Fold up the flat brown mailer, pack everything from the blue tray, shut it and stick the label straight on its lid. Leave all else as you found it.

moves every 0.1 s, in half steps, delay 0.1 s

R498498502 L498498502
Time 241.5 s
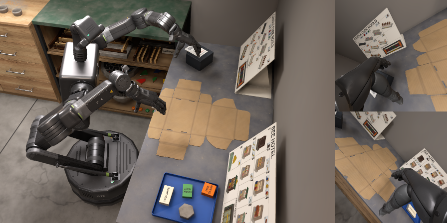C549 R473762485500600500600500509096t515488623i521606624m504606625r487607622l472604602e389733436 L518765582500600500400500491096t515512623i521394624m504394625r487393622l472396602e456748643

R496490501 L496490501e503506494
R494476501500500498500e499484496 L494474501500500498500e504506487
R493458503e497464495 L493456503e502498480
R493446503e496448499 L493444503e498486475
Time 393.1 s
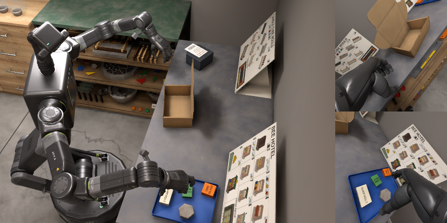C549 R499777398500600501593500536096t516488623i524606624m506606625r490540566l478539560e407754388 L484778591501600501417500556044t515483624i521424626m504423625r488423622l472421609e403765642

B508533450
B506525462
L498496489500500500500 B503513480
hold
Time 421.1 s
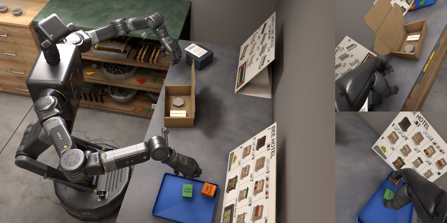C549 R512793421501600500600499494057t515511625i524584626m506583625r490540566l478539560e410749406 L495779588500600500425500566044t515483624i521424626m504423625r488423622l472421609e423766648

R507504461
R499498492498500500500
R497496504
hold
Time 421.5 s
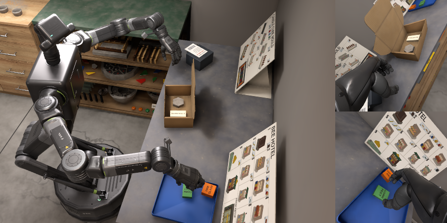C549 R514794413500600500600500494057t515511625i524584626m506583625r490540566l478539560e411750407 L495779587500600500425500566044t515483624i521424626m504423625r488423622l472421609e423766648

hold
R498522502500504500500t500501500i500498500m500498500e500500500
R495546503500506500500t500503500i500499500
R495558503t500508499i500497499m500496499r500500498l501500498
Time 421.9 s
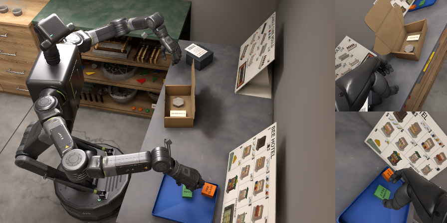C549 R514797413500600500600500492056t515511625i524583626m506582625r490540566l478539560e411750407 L494779588500600500425500566044t515483624i521424626m504423625r488423622l472421609e423765648

R496556501t500501500i500500499m500499500r500500501l501500500
R498540502i500499500r500500501
R498522502r500500501l500500501
Rt500498500
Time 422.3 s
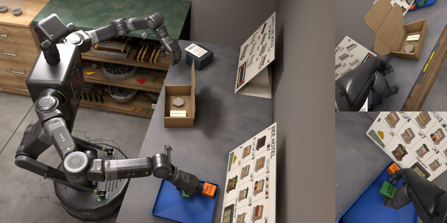C549 R514808413500600500600500491053t515514624i524582625m506581625r490540566l479539560e411753406 L495779587500600500425500566044t515483624i521424626m504423625r488423622l472421609e423766648

hold
Rt500503500i500497500m500497500
R498498500t500505500i500495500m500495500
Rt500505500i500495500m500495500
Rt500505500i500495500m500495500
